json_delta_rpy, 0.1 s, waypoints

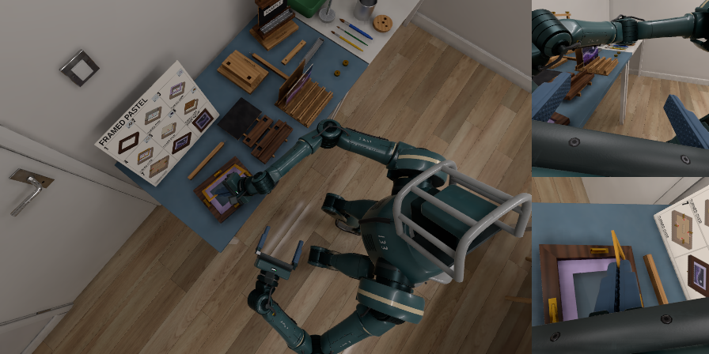R 670 50 132, 73 29 -62, 68 -40 62, 2. L 399 134 225, -6 -100 -7, -98 8 -20, 110. Base. Camera 449 179 1154, 7 -23 -97, -95 -31 0

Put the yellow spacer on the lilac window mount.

{"right": {"position": {"x": 2.5, "y": -1.3, "z": -12.0}, "rotation": {"roll": -0.3, "pitch": -0.1, "yaw": 0.0}, "grip": 0.04}, "left": {"position": {"x": -1.0, "y": 0.0, "z": -0.2}}, "base": {"forward": -0.2, "left": -0.7, "turn_left": 0.0}}
